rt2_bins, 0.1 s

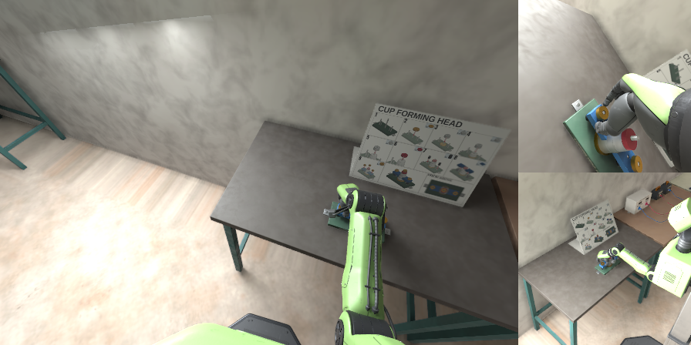R 571 -167 71, 5 -19 -98, 97 25 0, 23, tips 14 20 124, 15 73 125, 6 43 74, -10 40 66. Base. Camera 123 19 752, 60 15 -78, 25 -97 0

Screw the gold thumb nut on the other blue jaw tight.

0 128 128 128 128 128 128 195 128 128 128 128 128 128 128 128 128 128 128 128 128 128 128
